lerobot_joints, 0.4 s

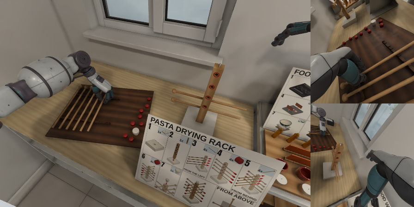R joints 110 66 -71 107 92 -68 2, 706 -294 425, 1 0 -100, 78 63 1, 119, tips 21 -44 130, 30 160 131, 5 160 132. L joints 65 57 -46 74 91 -78 -76, 697 494 37, -3 20 -98, -15 97 20, 4, tips 21 -45 153, 33 -70 154, 10 -70 155. Torso joints 482. Base. Head 17 48. Camera 191 23 684, 64 19 -74, 29 -96 0
{"right_j1.pos": 109.6, "right_j2.pos": 66.2, "right_j3.pos": -71.4, "right_j4.pos": 106.9, "right_j5.pos": 92.2, "right_j6.pos": -68.1, "right_j7.pos": 1.9, "right_grip.pos": 100, "right_thumb_x.pos": 21.1, "right_thumb_y.pos": -43.8, "right_thumb_z.pos": 130.3, "right_index_x.pos": 29.6, "right_index_y.pos": 160.0, "right_index_z.pos": 130.7, "right_middle_x.pos": 5.5, "right_middle_y.pos": 159.9, "right_middle_z.pos": 131.7, "left_j1.pos": 64.9, "left_j2.pos": 56.7, "left_j3.pos": -46.2, "left_j4.pos": 74.0, "left_j5.pos": 91.1, "left_j6.pos": -77.6, "left_j7.pos": -76.3, "left_grip.pos": 4, "left_thumb_x.pos": 21.3, "left_thumb_y.pos": -45.2, "left_thumb_z.pos": 152.7, "left_index_x.pos": 33.3, "left_index_y.pos": -70.1, "left_index_z.pos": 154.4, "left_middle_x.pos": 9.6, "left_middle_y.pos": -70.0, "left_middle_z.pos": 154.6, "t1.pos": 482.1, "forward.pos": 0.0, "left.pos": 0.0, "turn_left.pos": 0.0, "pan.pos": 16.7, "tilt.pos": 47.8}

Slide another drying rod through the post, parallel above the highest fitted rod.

{"right_j1.pos": 109.4, "right_j2.pos": 66.2, "right_j3.pos": -71.5, "right_j4.pos": 106.8, "right_j5.pos": 92.1, "right_j6.pos": -68.0, "right_j7.pos": 1.8, "right_grip.pos": 100, "right_thumb_x.pos": 21.4, "right_thumb_y.pos": -44.3, "right_thumb_z.pos": 129.9, "right_index_x.pos": 29.5, "right_index_y.pos": 160.0, "right_index_z.pos": 130.8, "right_middle_x.pos": 5.5, "right_middle_y.pos": 159.9, "right_middle_z.pos": 131.7, "left_j1.pos": 68.8, "left_j2.pos": 59.6, "left_j3.pos": -45.2, "left_j4.pos": 84.6, "left_j5.pos": 89.1, "left_j6.pos": -77.6, "left_j7.pos": -54.4, "left_grip.pos": 0, "left_thumb_x.pos": 23.3, "left_thumb_y.pos": -59.6, "left_thumb_z.pos": 148.0, "left_index_x.pos": 31.9, "left_index_y.pos": -62.9, "left_index_z.pos": 151.6, "left_middle_x.pos": 8.2, "left_middle_y.pos": -63.1, "left_middle_z.pos": 151.0, "t1.pos": 483.2, "forward.pos": 0.0, "left.pos": 0.0, "turn_left.pos": 0.0, "pan.pos": 16.6, "tilt.pos": 47.8}
